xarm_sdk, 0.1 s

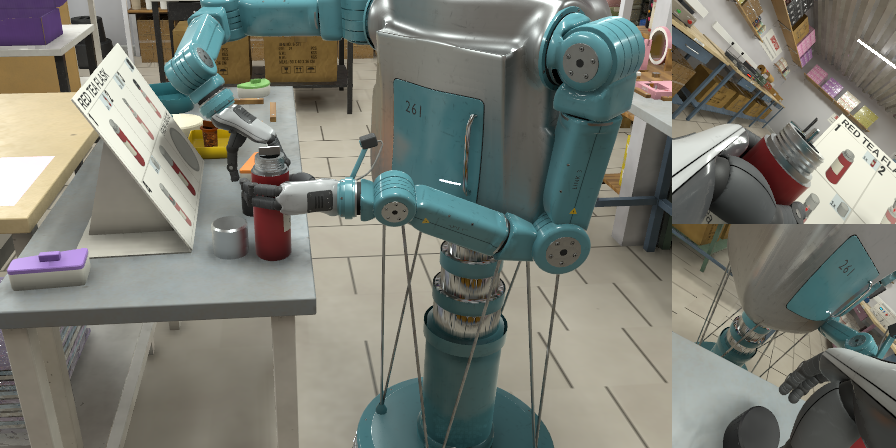R 344 -240 69, 0 0 -100, -57 82 0, 68, tips 15 5 124, 21 88 125, 4 88 125. L 424 -121 118, 17 -98 -1, -98 -17 0, 18, tips 15 -32 123, 20 -71 123, 4 -59 124. Base. Camera 1007 736 537, -59 -68 -43, -75 66 0
right.set_servo_cartesian([343.6, -239.7, 68.8, -180.0, 0.3, -144.9])
right.set_gripper_position(604)
right.move_thumb(15.5, 4.8, 124.0)
right.move_index(20.7, 88.0, 125.3)
right.move_middle(4.5, 88.1, 124.8)
left.set_servo_cartesian([424.2, -120.6, 118.5, -169.6, -89.2, -90.3])
left.set_gripper_position(164)
left.move_thumb(14.9, -31.8, 122.6)
left.move_index(20.5, -71.4, 123.1)
left.move_middle(4.1, -59.2, 123.7)
base.move(0.0, 0.0, 0.0)

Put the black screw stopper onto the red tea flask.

right.set_servo_cartesian([343.4, -243.1, 59.3, -179.9, 0.0, -145.0])
right.move_thumb(15.6, 4.9, 124.1)
right.move_index(20.7, 88.2, 125.2)
right.move_middle(4.5, 88.3, 124.8)
left.set_servo_cartesian([424.3, -120.6, 118.1, -167.0, -89.2, -93.0])
left.set_gripper_position(32)
left.move_thumb(15.4, -54.0, 115.5)
left.move_index(20.7, -65.3, 122.9)
left.move_middle(4.1, -49.8, 120.4)
